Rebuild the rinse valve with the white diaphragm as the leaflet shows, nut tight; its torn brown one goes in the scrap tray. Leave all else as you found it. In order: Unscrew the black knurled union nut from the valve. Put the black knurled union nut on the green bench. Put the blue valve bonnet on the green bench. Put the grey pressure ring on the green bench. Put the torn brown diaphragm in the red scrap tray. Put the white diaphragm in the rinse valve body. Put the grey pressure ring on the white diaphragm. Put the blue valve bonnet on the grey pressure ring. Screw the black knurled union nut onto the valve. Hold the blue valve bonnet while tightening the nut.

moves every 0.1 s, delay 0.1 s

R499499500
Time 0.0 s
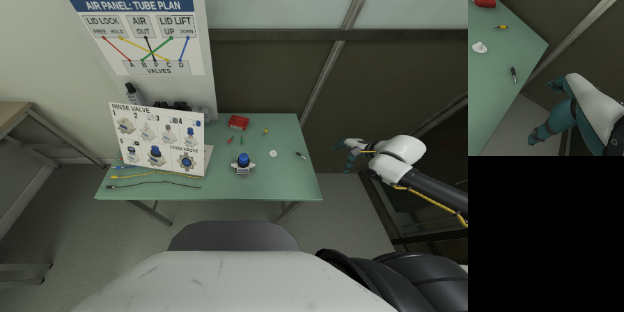C556 R607639340500600500499500600096t515488623i521606624m504606625r487607622l472604602e624567239

hold
Ri501500500r500489501l500498501
Ri502500500m501500500r500458494l502476507
Ri502500500m502500500r502437467l506446496
Rm502500500r503451448l507440468
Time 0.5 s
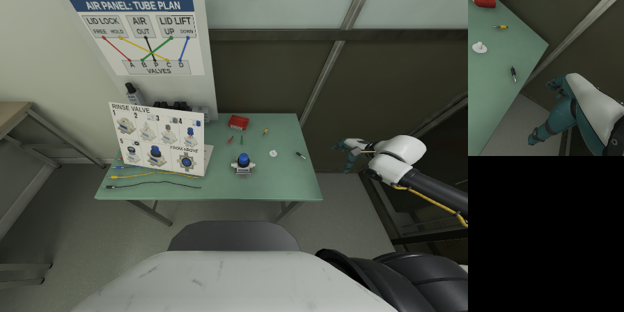C556 R607639340500600500499500600096t515488623i523605624m505606625r487575620l473588608e624567239

Rl505463455
Rl501490466
Rl500500486
Rr500500495l500501494
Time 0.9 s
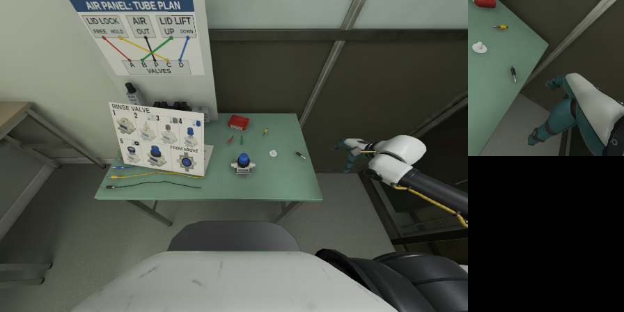C556 R607639340500600500499500600096t515488623i523606624m506606625r490540571l478538564e624567239

R498498500
R496499499e499505498
R493501498500498499500e498512496
R488502496499496499500e496521493
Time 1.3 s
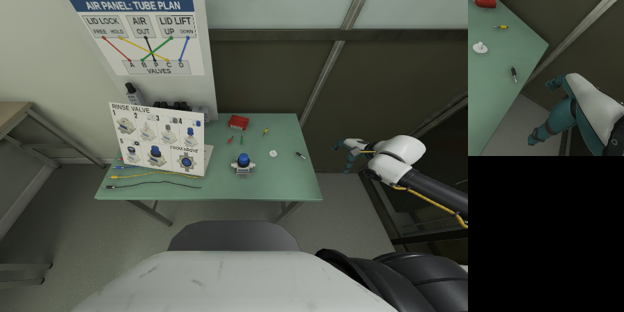C556 R607639339500600500499500600096t515488623i523606624m506606625r490540566l479539560e624568239

R483503495499495500500e493529492
R477502495499494500500e489535492
R472501496499492500500e486539494
R467500497499489500500e484542498
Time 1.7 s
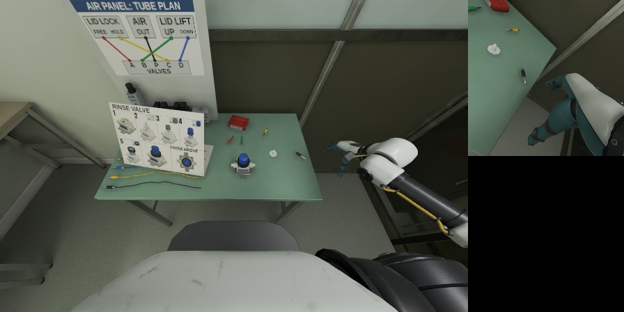C556 R600641337500600499491501600096t515488623i523606624m506606625r490540566l479539560e621579236

R464498499499488500500
R464496500500488500500
R464494501501488501500
R468493501501488501500
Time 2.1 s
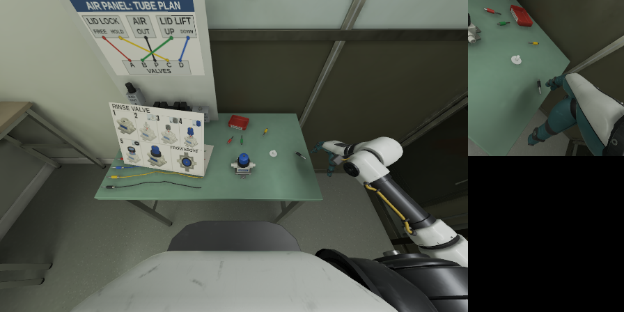C556 R586640336501600499475502597096t515488623i523606624m506606625r490540566l479539560e613597236

R474493502501490500500
R481494501501493500500
R488496501500496500500
R495498500500498500500
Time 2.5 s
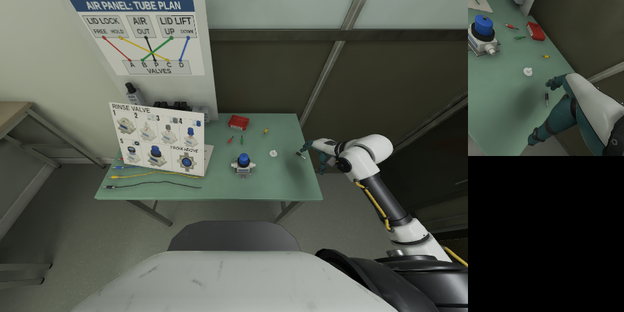C556 R577638337500600500463500593096t515488623i523606624m506606625r490540566l479539560e605607239

hold
hold
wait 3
R498498501
R497497501
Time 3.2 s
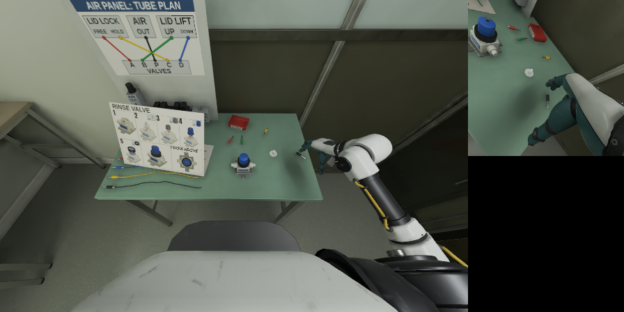C556 R576638337500600500462500592096t515488623i523606624m506606625r490540566l479539560e605608239

hold
hold
hold
B500501500
B502508499
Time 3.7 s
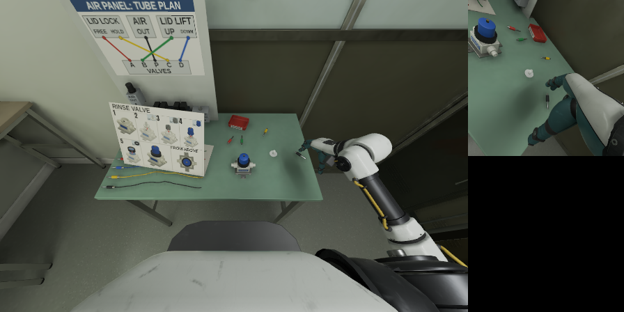C556 R576637337500600500462500592096t515488623i523606624m506606625r490540566l479539560e604608240

B504519497
B507531496
R493498502 B509541495
B511550493
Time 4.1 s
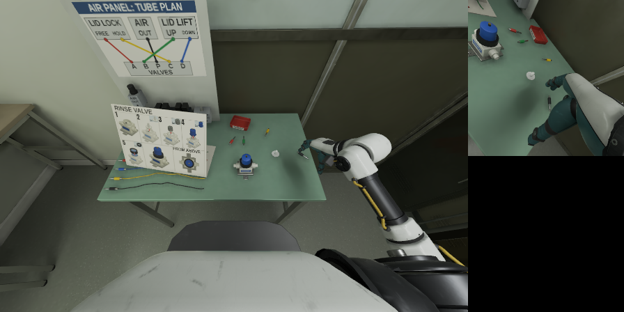C556 R574638337500600500462500592096t515488623i523606624m506606625r490540566l479539560e601609240

B513558492
B514563491
B515567491
B515566491
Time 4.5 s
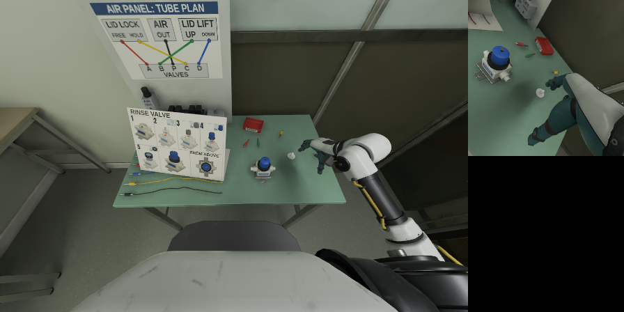C556 R575637337500600500462500592096t515488623i523606624m506606625r490540566l479539560e603609240

B514564492
B513559492
B512552493
B510545494
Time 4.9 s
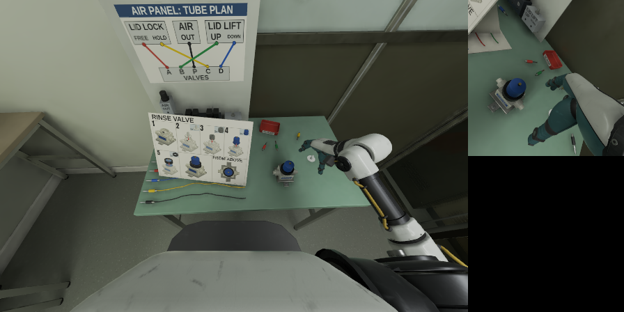C556 R576637337500600500462500592096t515488623i523606624m506606625r490540566l479539560e606608239

B507534495
B505523497
B502511498
hold
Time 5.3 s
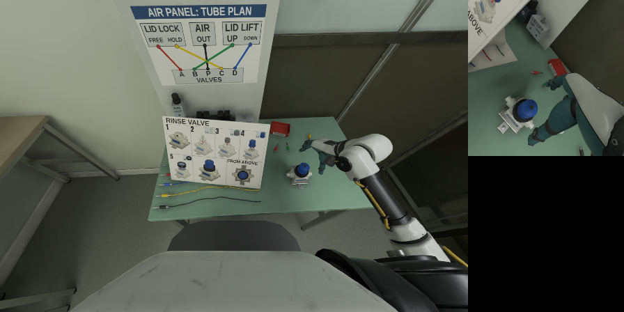C556 R577638337500600500462500592096t515488623i523606624m506606625r490540566l479539560e607608239

hold
hold
hold
hold
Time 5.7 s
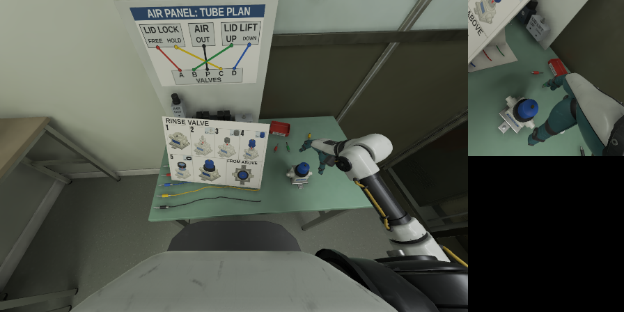C556 R576638337500600500462500592096t515488623i523606624m506606625r490540566l479539560e604608240

hold
hold
hold
hold
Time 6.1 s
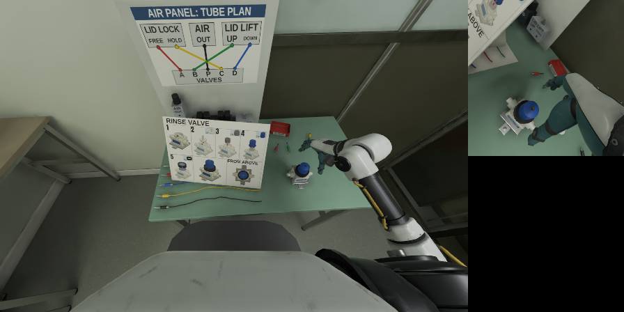C556 R576637337500600500462500592096t515488623i523606624m506606625r490540566l479539560e605608240

hold
R496506500t500509501i500488501m500491500
R494514499t500512501i500485501m500488500
R494522499t500514501i501487500m500488500
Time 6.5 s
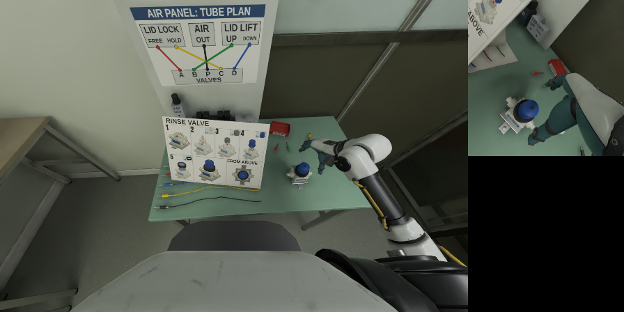C556 R575638337500600500462500592096t515490624i523602625m506604625r490540566l479539560e603610240

R495527499t500505500i501496500m500495500
R497529499t500504500i500499500m500495500
R498528499t500504500i500498500m500498500
R499523500t500511500i499494500m500495500r500501498l500500498
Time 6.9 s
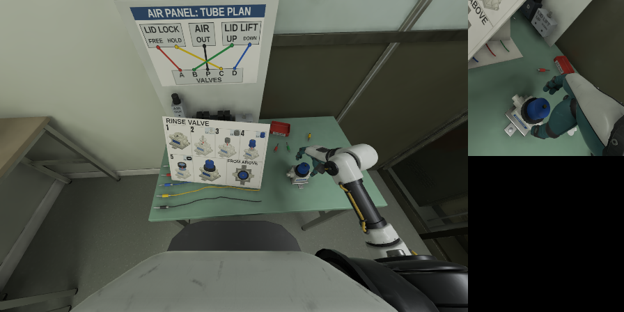C556 R574649336500600500462500592074t515502624i524590625m506593625r490540566l479539560e594618237

R499518500t500504500i500498500m500498500r500501500l500500499
R499510500t500498500i500502500l501500500
Rr500500501
Rl500500501
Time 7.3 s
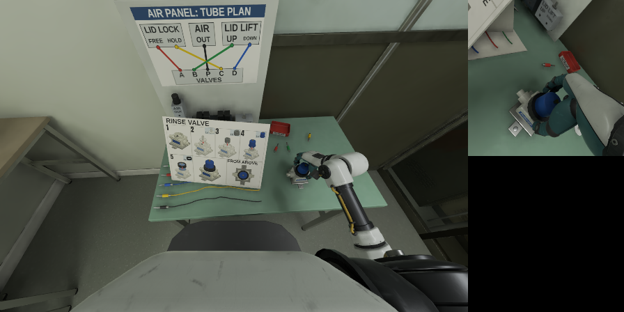C556 R574657336500600500462500592065t515508624i524587625m506589625r490541566l479539559e589622236

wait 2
R498499501t500505500i500495500m500495500
R498500501
Ri500495500m500495500
Rt500504500i500495500m500495500
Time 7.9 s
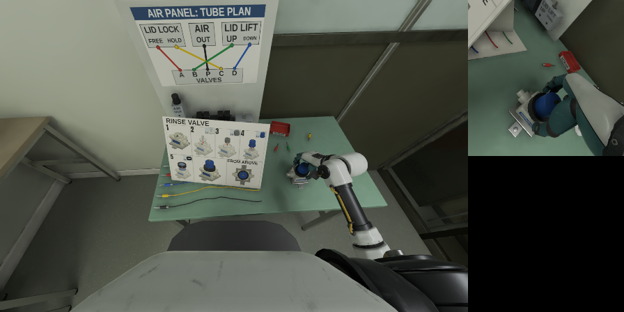C556 R574657336500600500462500592062t515508624i524585625m506585625r490540566l478539560e589622236

Rt500504500i500495500m500495500
Rt500504500i500495500m500495500
Rt500499500i500495500m500495500
Rt500506500i500497500m500497499
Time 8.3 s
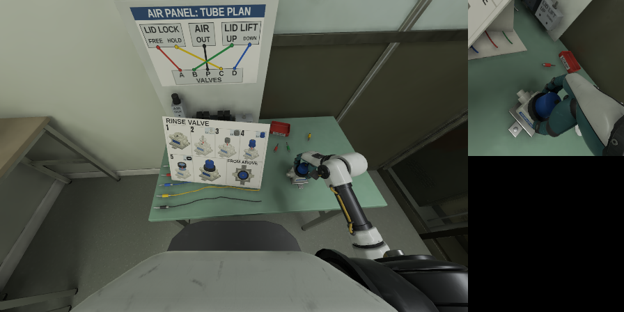C556 R574657336500600500462500592054t515510625i524579625m506579626r490540566l478539560e589622236

Rt501520498i499492499m500492498r500500498l501500498
R499499499500498500500t502532494i499486498m500487496r500500497
R499499500500488500500t502534492i499485497m500485496l501500497
R499499500500476500500t502534492i498482497m500483496r500500497l501500497
R499499500500462500500i498482497m500482495r500500497
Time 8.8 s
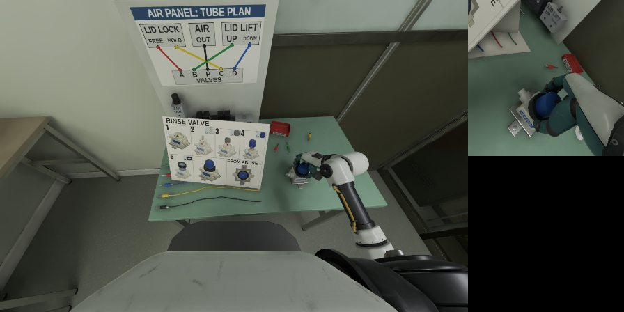C556 R574658336500600500452500588051t515513624i524579625m506579625r490540563l479539557e590621237

R499499500500454500500r500500497l500500498
R499499501500459500500r500500497l500500498
R499499501500470500500
R499499500500483500500r500501497l500501498
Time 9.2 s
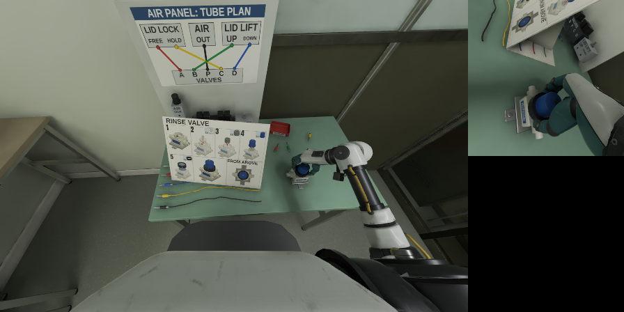C556 R574657336500600500413500549051t516513625i524579625m506579625r491540559l479539554e595617247

hold
R499499500
Rr499501499l500501499
hold
Rt500518497i499491499m500491498
R498499499t501500500i500499500m500499500r501499500l500499501
R497498497500500502500t500498500i500502500m500502500
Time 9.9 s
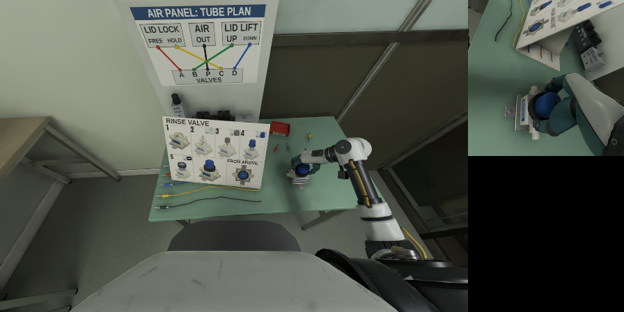C556 R574657336500600500408500540051t516513625i524579625m506579625r490542557l478541552e594617251

R496498495500500503500t500497500i500504500m500504500
R493497492500500505500t500492500i500511500m500511500r500499502l501500502
R490495490500500507500t500487499i500513500m500514500r499499504
R490495493500500508500t500491500i500509500m500510500r499499504l500501504
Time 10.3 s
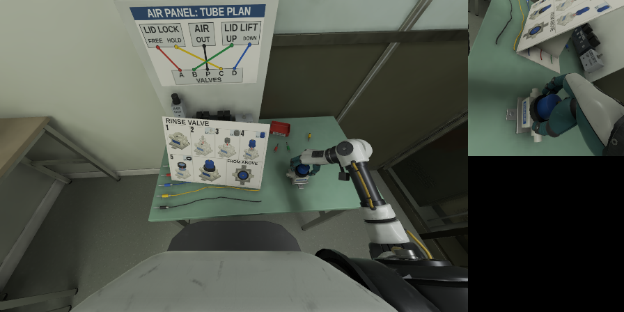C556 R572657335496600500408496540062t515507625i524584626m506584625r491540557l478540553e596616249

R492496503501500508500t500497500m500504500r499501506l500500503
R497498517500500506500l500500503
R502498533500501503500r500501504
R495498538t498502500r500500502l500500502
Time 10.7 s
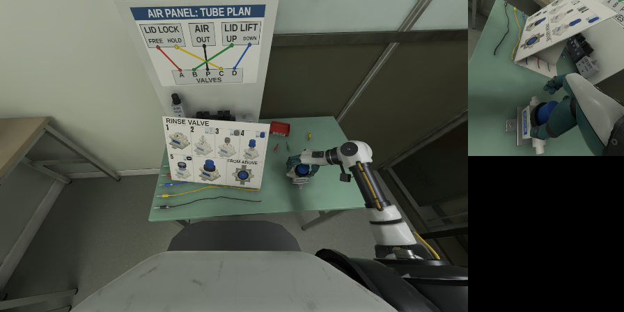C556 R569656336486599501409487540080t517498624i524593626m506594625r490540564l478540557e596615250

R478498534t496507501
R464498516500501500500t498510501l500499501
R460498493t503511502
R473498473t508510502
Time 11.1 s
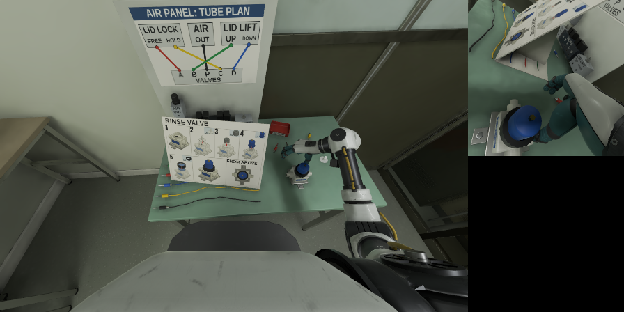C556 R563656347485599501410486541082t508496623i524593626m506594625r490540566l478540559e583620262

R494498461500502500500t511504501l501500500
R517499464t510497500
R534500479500502500500t507490500
R538501503t501485499
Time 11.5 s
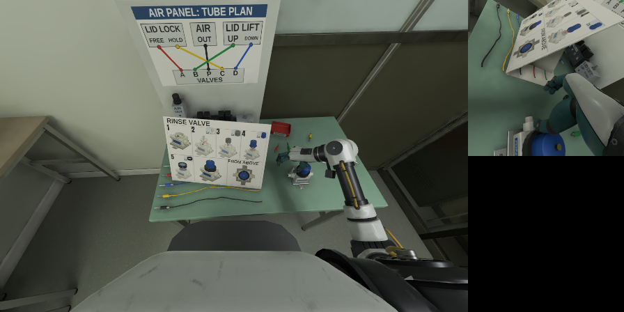C556 R560655336485599501410486542063t519515625i524593626m506594625r490540566l479539559e591620250

R530500526500501500500t494484499
R509499538500501500500t489489499
R484498538t488498500
R466498523t491503500
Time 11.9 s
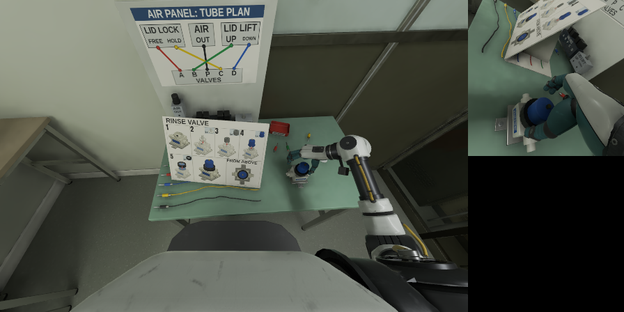C556 R570655343485599501411486544086t523493623i524593626m506594625r490540566l479539559e592616256

R458498500500501500500t497507501
R468499478t504507501
R488499462500502500500t509505502
R511500461500502500500t512499501
